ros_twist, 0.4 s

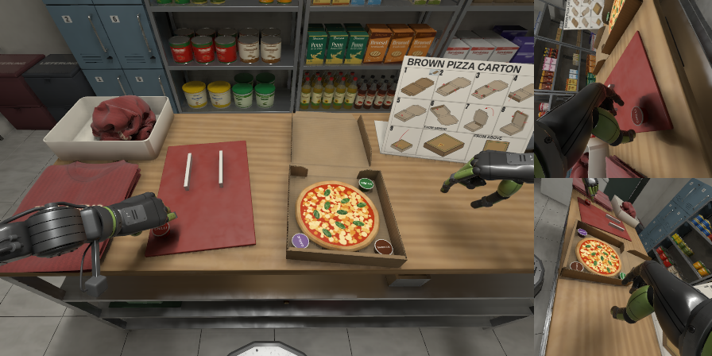R 419 -422 152, 8 15 -98, 50 85 17, 32, tips 15 14 124, 15 79 126, 7 43 74, -10 40 66, -21 39 59. L 410 264 62, 46 21 -86, -43 90 -1, 36, tips 14 -12 124, 15 -82 126, 6 -44 74, -10 -40 66, -21 -39 60. Base. Head 0 49. Camera 99 -1 577, 66 0 -75, 0 -100 0

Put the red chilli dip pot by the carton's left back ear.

right_twist: {linear: {x: 0.000, y: 0.000, z: 0.000}, angular: {x: 0.00, y: 0.00, z: 0.00}}
right_gripper: {position: 0.031}
right_thumb: {thumb_x: 0.000, thumb_y: 0.000, thumb_z: 0.000}
right_index: {index_x: 0.000, index_y: 0.000, index_z: 0.000}
right_middle: {middle_x: 0.000, middle_y: 0.000, middle_z: 0.000}
right_ring: {ring_x: 0.000, ring_y: 0.000, ring_z: 0.000}
right_little: {little_x: 0.000, little_y: 0.000, little_z: 0.000}
left_twist: {linear: {x: 0.000, y: -0.002, z: -0.071}, angular: {x: 0.00, y: 0.01, z: -0.02}}
left_gripper: {position: 0.036}
left_thumb: {thumb_x: 0.000, thumb_y: 0.000, thumb_z: 0.000}
left_index: {index_x: 0.000, index_y: 0.000, index_z: 0.000}
left_middle: {middle_x: 0.000, middle_y: 0.000, middle_z: 0.000}
left_ring: {ring_x: 0.000, ring_y: 0.000, ring_z: 0.000}
left_little: {little_x: 0.000, little_y: 0.000, little_z: 0.000}
cmd_vel: {linear: {x: 0.000, y: 0.000}, angular: {z: 0.000}}
head: {pan: 0.00, tilt: 0.00}
